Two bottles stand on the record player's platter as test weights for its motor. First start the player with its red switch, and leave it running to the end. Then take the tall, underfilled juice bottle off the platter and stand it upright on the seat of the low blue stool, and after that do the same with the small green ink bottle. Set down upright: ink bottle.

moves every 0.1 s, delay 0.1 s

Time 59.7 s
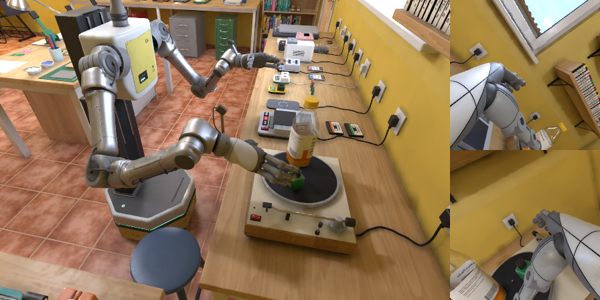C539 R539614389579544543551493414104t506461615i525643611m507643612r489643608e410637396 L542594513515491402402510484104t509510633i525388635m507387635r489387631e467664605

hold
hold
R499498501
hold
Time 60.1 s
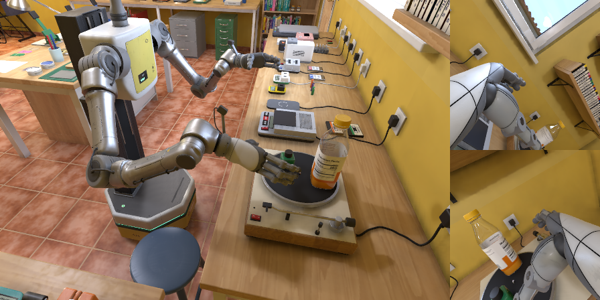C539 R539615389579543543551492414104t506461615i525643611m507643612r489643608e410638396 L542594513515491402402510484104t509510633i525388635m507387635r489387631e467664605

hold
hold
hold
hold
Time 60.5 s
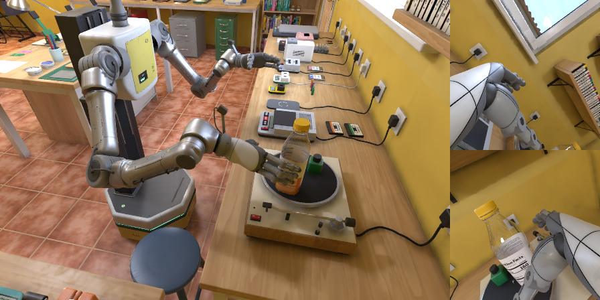C539 R539614389579543543551492414104t506461615i525643611m507643612r489643608e410637396 L542594513515491402402510484104t509510633i525388635m507387635r489387631e467664605

hold
hold
hold
hold
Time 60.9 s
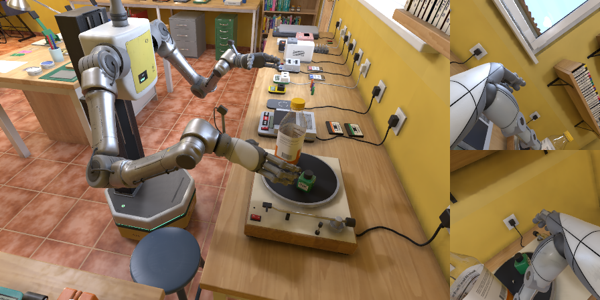C539 R539614389579543543551492414104t506461615i525643611m507643612r489643608e410637396 L542594513515491402402510484104t509510633i525388635m507387635r489387631e467664605

hold
hold
hold
hold
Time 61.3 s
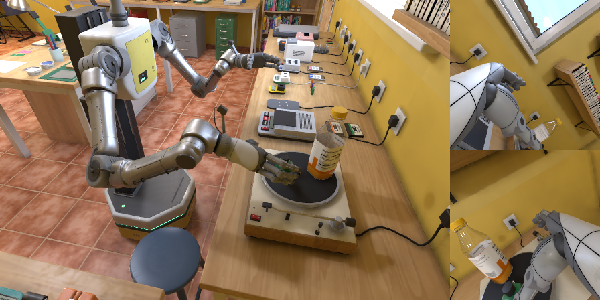C539 R539614389579543543551492414104t506461615i525643611m507643612r489643608e410637396 L542594513515491402402510484104t509510633i525388635m507387635r489387631e467664605

hold
hold
hold
hold
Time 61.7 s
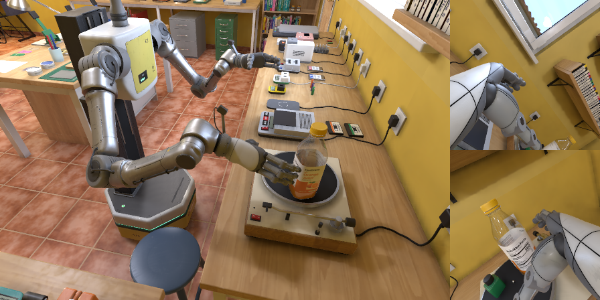C539 R539614389579543543551492414104t506461615i525643611m507643612r489643608e410637396 L542594513515491402402510484104t509510633i525388635m507387635r489387631e467664605

hold
hold
hold
hold
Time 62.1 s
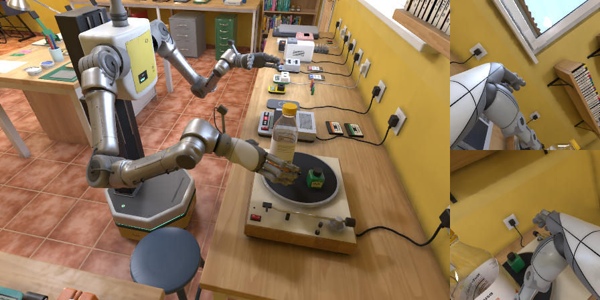C539 R539614389579543543551492414104t506461615i525643611m507643612r489643608e410637396 L542594513515491402402510484104t509510633i525388635m507387635r489387631e467664605

hold
hold
hold
hold
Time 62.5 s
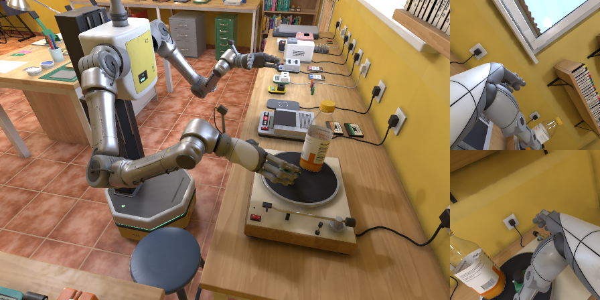C539 R539614389579543543551492414104t506461615i525643611m507643612r489643608e410637396 L542594513515491402402510484104t509510633i525388635m507387635r489387631e467664605

hold
hold
hold
hold
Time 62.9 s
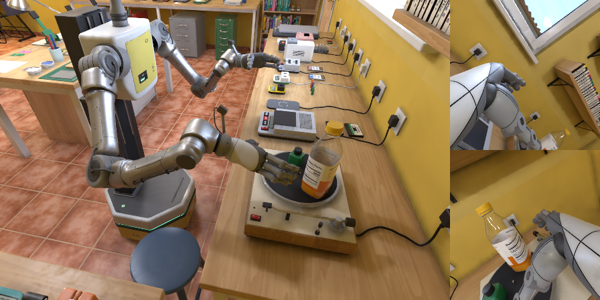C539 R539614389579543543551492414104t506461615i525643611m507643612r489643608e410637396 L542594513515491402402510484104t509510633i525388635m507387635r489387631e467664605

hold
hold
hold
hold
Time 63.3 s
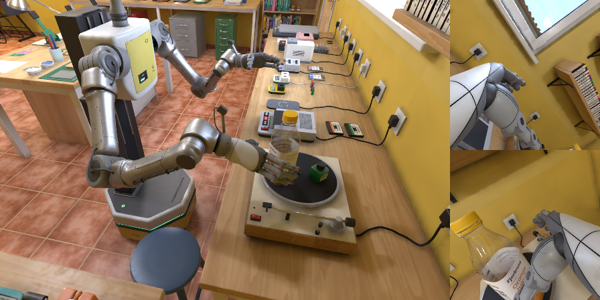C539 R539614389579543543551492414104t506461615i525643611m507643612r489643608e410637396 L542594513515491402402510484104t509510633i525388635m507387635r489387631e467664605

hold
hold
hold
hold
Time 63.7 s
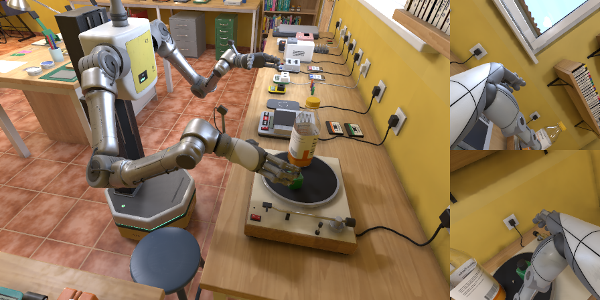C539 R539614389579543543551492414104t506461615i525643611m507643612r489643608e410637396 L542594513515491402402510484104t509510633i525388635m507387635r489387631e467664605

hold
hold
hold
hold
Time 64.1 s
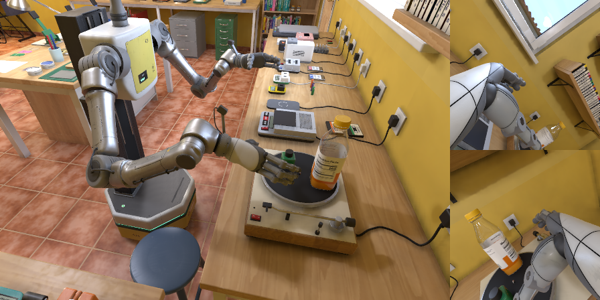C539 R539614389579543543551492414104t506461615i525643611m507643612r489643608e410637396 L542594513515491402402510484104t509510633i525388635m507387635r489387631e467664605

hold
hold
hold
hold
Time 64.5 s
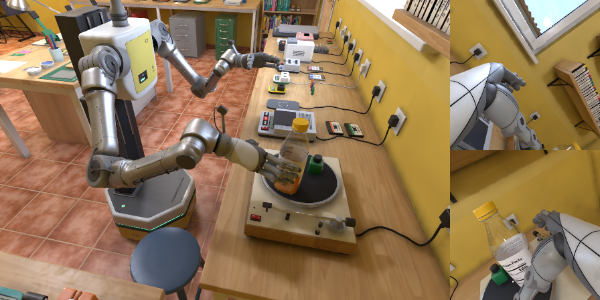C539 R539614389579543543551492414104t506461615i525643611m507643612r489643608e410637396 L542594513515491402402510484104t509510633i525388635m507387635r489387631e467664605

hold
hold
hold
hold
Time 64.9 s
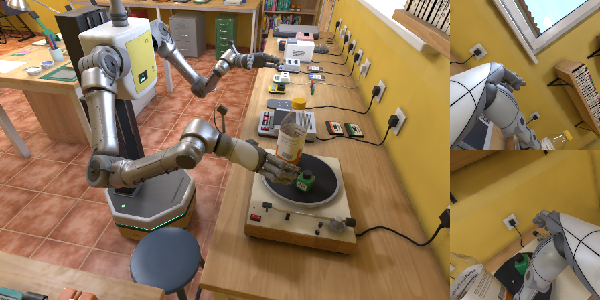C539 R539614389579543543551492414104t506461615i525643611m507643612r489643608e410637396 L542594513515491402402510484104t509510633i525388635m507387635r489387631e467664605

hold
hold
hold
hold
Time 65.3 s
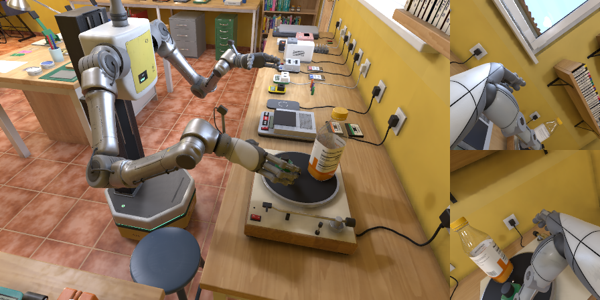C539 R539614389579543543551492414104t506461615i525643611m507643612r489643608e410637396 L542594513515491402402510484104t509510633i525388635m507387635r489387631e467664605

hold
hold
R505499524t500501501i500497503m500497503r500498503
R512499549t500504503i500494506m500494506r500494506e520513515
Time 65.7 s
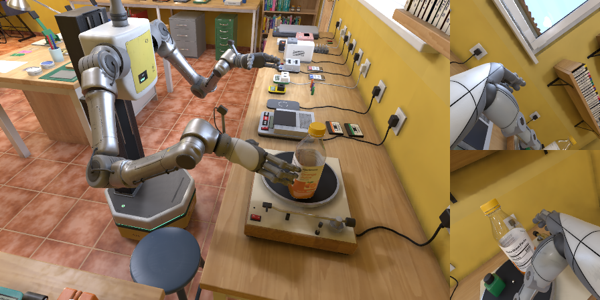C539 R539614390579543543550492414104t506461615i525643611m507643612r489643608e411638397 L542594513515491402402510484104t509510633i525388635m507387635r489387631e467664605

R523499566t501508506i500491509m500491509r500491509e535516524
R535498569t501509508i500490509m500490509r500489509e547512529
R555498550t501512509i500489509m500489509r500489509e558499530
R570499522t501511506i500489508m500489508r500489508e563485526
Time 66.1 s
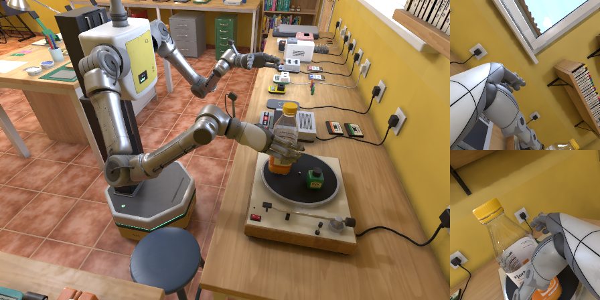C539 R552614416579543543551492414104t506469622i525632622m506632623r489632618e429642408 L542594513515491402402510484104t509510633i525388635m507387635r489387631e467664605

R570499485t501510505i500489508m500489508r500489508e554471514
R558499455i500489507m500489507r500489507e541463502
R528498429i500489507m500489506r500489506e518465488
R496499418t500502500i500489504m500489503r500489504e496476479
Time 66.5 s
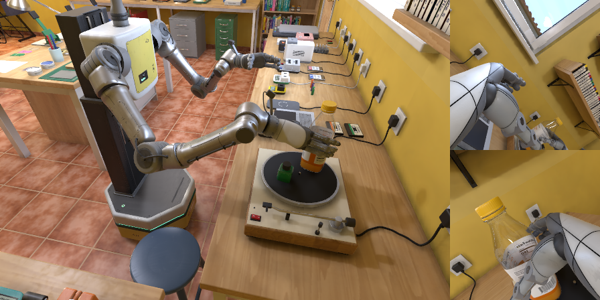C539 R579615407578544544552492415104t508482630i525618632m506618633r489618629e446629409 L542594513515491402402510484104t509510633i525388635m507387635r489387631e467664605

R461498426t500504501i500489502m500489501r500489502e469493472 L498498500
R437498448t501506503i500491501m500489500r500490501e449508471
R428498487t501507504i500492501m500489501r500490500e438520477
R434498524t501509503i500491500m500489500r500490500e442524487
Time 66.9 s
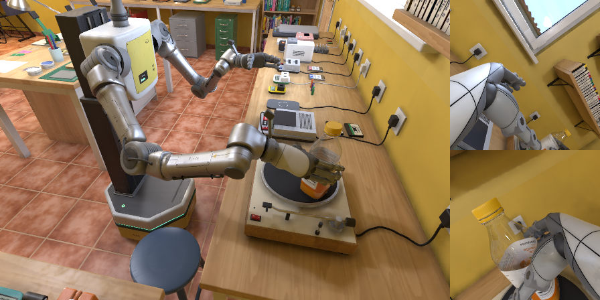C539 R558615382579543543550492414099t508487632i525604635m506602635r489603632e427631398 L542594513515491402402510484104t509510633i525388635m507387635r489387631e467664605

R462499562t501510502i500490500m500489500r500489500e471525504 L500500503
R494499584t502510501i500489500m500489500r500489500e506524520
R528499581i500490500m500489500r500489500e539516530
R552499562t500498500i500489500m500489500r500490500e557503533
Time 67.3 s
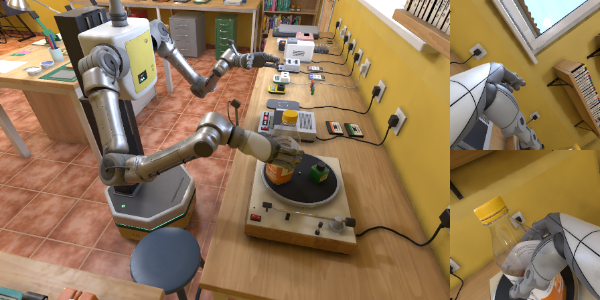C539 R553614411580543542550492414074t510498634i525590635m506588635r489589631e425640405 L542594513515491402402510484104t509510633i525388635m507387635r489387631e467664605

R569498530i500498500m500489500r500502500e562485529 L499499500
R574498498i500503500m500490500e559470521
R561495463t501508501i500498500m500501500r500500499e546460508
R539494437t501517502i500492500m500501499e530458496 L498499501
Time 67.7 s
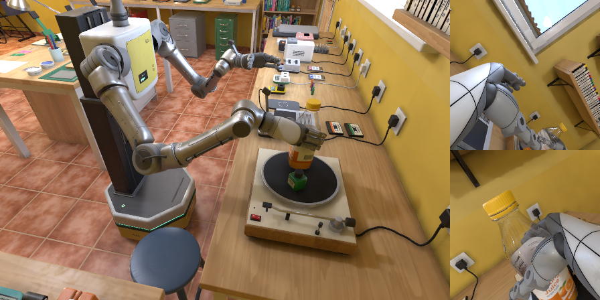C539 R580615415579544543551492415075t509493633i525589635m507580636r489590631e449630413 L542594513515491402402510484104t509510633i525388635m507387635r489387631e467664605

R503493424t501523502i499488499m500499498e504470483
R470494426t500519501i499490499m500495498r500497500e479489475
R440492448t499515501i499491499m500493498r500495500e454509469
R425490478t499513500e438519469
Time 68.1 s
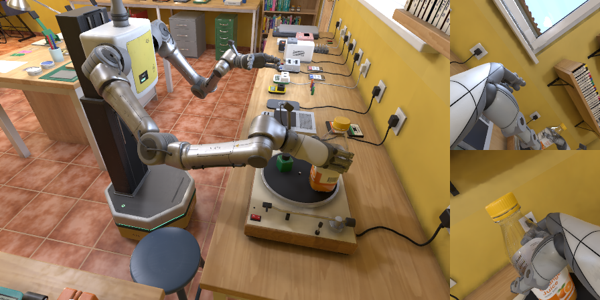C539 R578613386579544543551492414062t511504634i524583635m507581635r489589631e441625403 L542594513515491402402510484104t509510633i525388635m507387635r489387631e467664605

R428486515t498513500r500495500e440521477
R439482542t498513500e453517487
R452476553t498513501r500495500e470511494
R462470551t498513501
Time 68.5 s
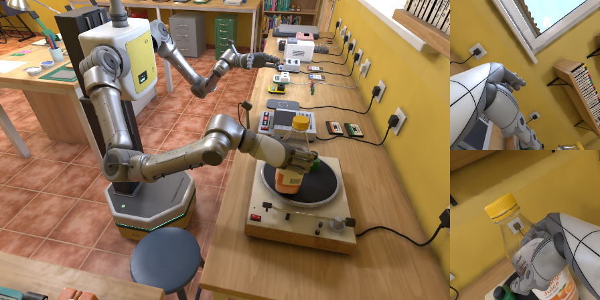C539 R550608394580543542550492414061t511503634i524582635m507580635r489588631e420633396 L542594513515491402402510484104t509510633i525388635m507387635r489387631e467664605

R471467544t498514501 L500499501
R478467538t497514501i500495500 L499499501
R484470529t497515501
R489475522t497515501
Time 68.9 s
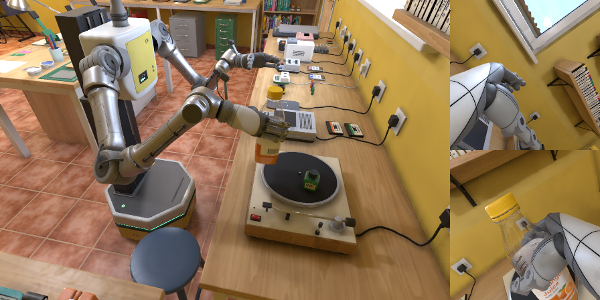C539 R539596411580543542550492414062t511502634i524582635m507579635r489587631e419630394 L542594513515491402402510484104t509510633i525388635m507387635r489387631e467664605

R494482515t497515501e510494501
R497487509t497514501
R498492504t496515501
R498496502t496515501m499496499
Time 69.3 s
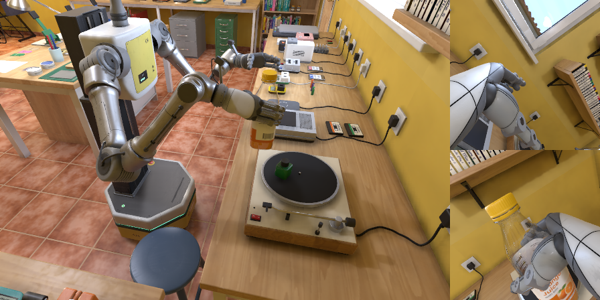C539 R537590416580543543550492414063t511502634i524582635m507580635r489587632e421628394 L542594513515491402402510484104t509510633i525388635m507387635r489387631e467664605

Rt496515501i501494500
Rt496515500
Rt496515500
Rt495515500
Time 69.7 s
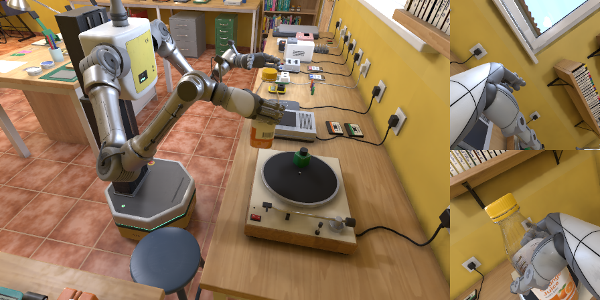C539 R537590416579543543551492414062t511503634i525583635m506580635r489587632e421628394 L542594513515491402402510484104t509510633i525388635m507387635r489387631e467664605

Rt495514500
Rt495513500
Rt494513500
Rt494513500
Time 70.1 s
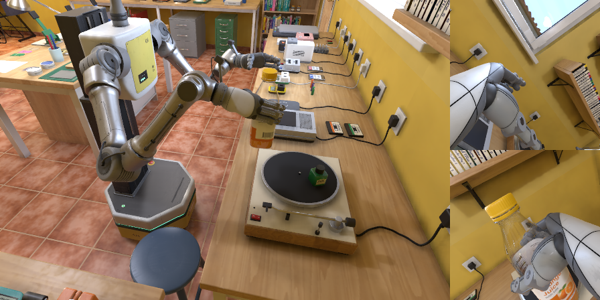C539 R537590416579543543551492414062t511503634i525582635m506580635r489587632e421628394 L542594513515491402402510484104t509510633i525388635m507387635r489387631e467664605

Rt494513500
Rt494514500
Rt494514500
Rt493513500r501495499
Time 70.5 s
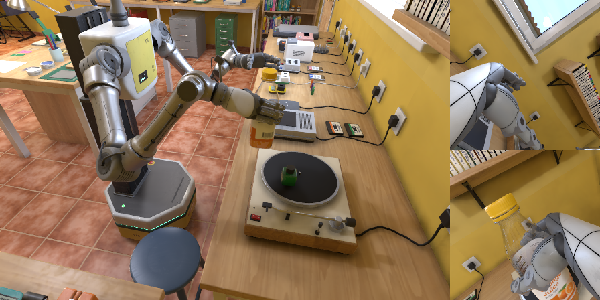C539 R537590416579543543551492414061t511503634i525582635m506579635r489587632e421628394 L542594513515491402402510484104t509510633i525388635m507387635r489387631e467664605

Rt493513500
Rt493513500
Rt493514500
Rt493514500
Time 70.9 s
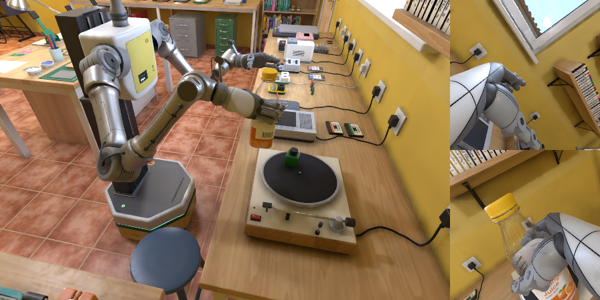C539 R537590416579543543551492414061t511503634i525582635m506579635r489587631e421628394 L542594513515491402402510484104t509510633i525388635m507387635r489387631e467664605

Rt492514500
Rt492513500
Rt492513500
Rt492514500
